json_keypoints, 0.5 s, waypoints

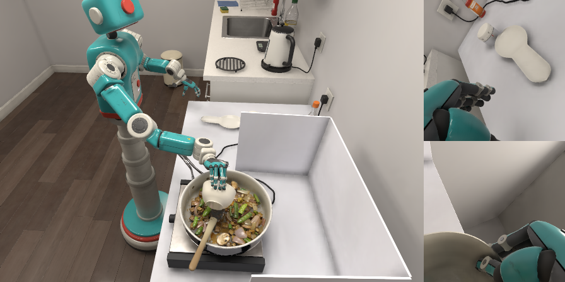R 436 -472 260, 15 -90 -42, 41 -33 85, 0, tips 11 26 82, 14 33 83, 3 32 81, -8 27 79, -17 30 72. L 269 221 115, 0 0 -100, -100 0 0, 63, tips 10 8 81, 14 -69 82, 3 -70 83, -8 -70 80, -19 -69 68. Camera 424 -909 813, -3 75 -66, 100 5 1
{"right": {"points": [417.1, -364.7, 310.1, 431.4, -468.8, 251.4, 439.6, -475.4, 268.4], "thumb": [10.7, 25.6, 81.8], "index": [14.2, 32.8, 82.8], "middle": [3.0, 31.8, 81.4], "ring": [-8.0, 26.6, 79.0], "little": [-17.4, 30.1, 72.4]}, "left": {"points": [269.0, 221.2, 235.5, 227.1, 221.4, 115.6, 310.5, 221.4, 115.4], "thumb": [9.9, 7.6, 81.3], "index": [13.9, -69.4, 82.1], "middle": [2.6, -69.7, 82.7], "ring": [-8.3, -70.3, 80.2], "little": [-18.6, -68.6, 67.6]}}

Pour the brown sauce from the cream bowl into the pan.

{"right": {"points": [418.7, -323.7, 302.4, 437.5, -440.5, 280.0, 447.1, -440.6, 297.5], "thumb": [14.6, 61.9, 52.7], "index": [9.9, 6.3, 63.2], "middle": [3.6, 17.0, 70.5], "ring": [-6.9, 24.2, 77.5], "little": [-17.3, 30.1, 72.6]}, "left": {"points": [269.0, 221.3, 235.5, 227.2, 221.4, 115.5, 310.6, 221.4, 115.4]}}
